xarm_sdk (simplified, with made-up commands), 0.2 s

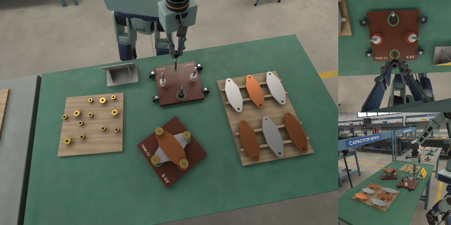R 287 256 131, 0 0 -100, 58 -82 0, 20. Base. Camera 687 334 602, -31 -10 -94, -22 97 -3
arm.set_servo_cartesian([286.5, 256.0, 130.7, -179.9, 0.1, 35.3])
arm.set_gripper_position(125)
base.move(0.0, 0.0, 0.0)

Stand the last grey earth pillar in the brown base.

arm.set_servo_cartesian([287.4, 255.6, 122.7, -180.0, 0.2, 35.3])
arm.set_gripper_position(0)
